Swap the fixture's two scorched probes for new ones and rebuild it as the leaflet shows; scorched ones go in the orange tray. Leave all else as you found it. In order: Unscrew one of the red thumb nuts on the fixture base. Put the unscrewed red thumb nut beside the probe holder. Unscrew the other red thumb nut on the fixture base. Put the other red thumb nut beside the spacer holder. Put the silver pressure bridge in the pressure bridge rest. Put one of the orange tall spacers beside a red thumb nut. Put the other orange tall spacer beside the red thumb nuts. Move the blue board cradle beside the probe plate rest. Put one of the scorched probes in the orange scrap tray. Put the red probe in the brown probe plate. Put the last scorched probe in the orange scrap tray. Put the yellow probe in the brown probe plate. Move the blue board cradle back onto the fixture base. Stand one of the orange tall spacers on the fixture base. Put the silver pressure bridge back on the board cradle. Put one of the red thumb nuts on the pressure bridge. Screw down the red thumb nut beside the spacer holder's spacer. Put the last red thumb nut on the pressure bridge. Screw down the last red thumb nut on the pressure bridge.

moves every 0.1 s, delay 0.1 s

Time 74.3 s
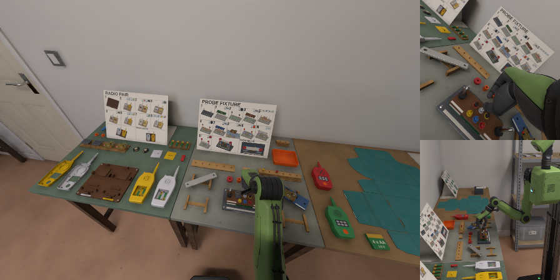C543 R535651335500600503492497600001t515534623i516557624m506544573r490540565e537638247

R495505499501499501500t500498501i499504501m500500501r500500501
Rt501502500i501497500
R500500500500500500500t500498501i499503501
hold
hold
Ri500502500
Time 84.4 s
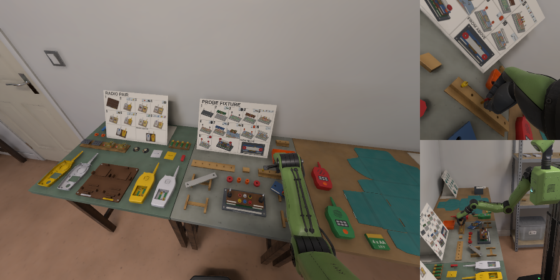C543 R587662369524597500515497599000t515535624i516557625m507544565r490541558e568626273

R499481499m500501498r500501499
R496475497500501500500t501508498i501493498
R490472495500500500500
R479479489500497500500
R468488483500493501500
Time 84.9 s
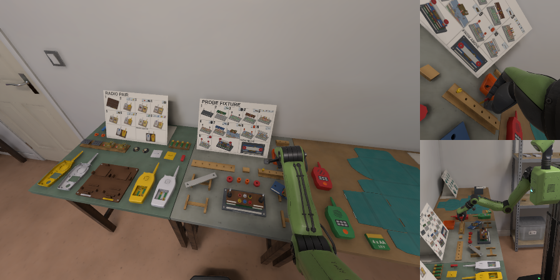C543 R582650367524597501514496599000t515536624i516557626m507545564r490542557e567626273

R459495479500490501500
R454498476500487500500
R452500475500485500500m500500501
R451500475500485500500
R451500476500484500500
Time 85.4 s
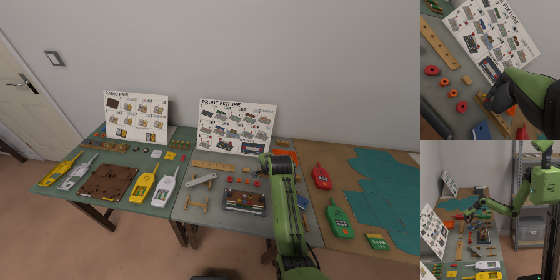C543 R558648354523597507490495599000t515536624i516557626m507545564r490542557e554634262

R452500476499483500500
R455500476499483499500
R459502476500484499500
R470508476500489500500
R481513476501494501500
